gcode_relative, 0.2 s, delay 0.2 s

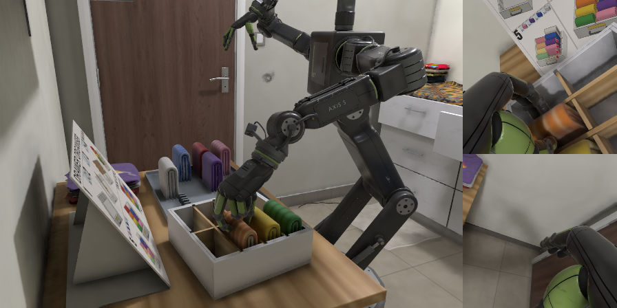R 364 -187 425, 0 0 -100, 100 0 0, 96, tips 15 -12 123, 21 106 124, 4 106 125, -13 107 122, -28 104 102. L 448 641 108, 0 0 -100, -91 -42 0, 29, tips 15 -24 124, 24 -68 125, 7 -68 125, -10 -43 56, -22 -42 51. Base. Camera 507 1311 488, -7 -94 -32, -100 7 0

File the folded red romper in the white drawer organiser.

T2 G91 G1 X0.0 Y0.0 Z0.0 A0.0 B0.0 C0.0 S44.8
T2 M100 (thumb) 0.0 -1.4 0.0
T2 M100 (ring) 0.1 0.6 3.9
T2 M100 (little) 0.2 1.3 2.8
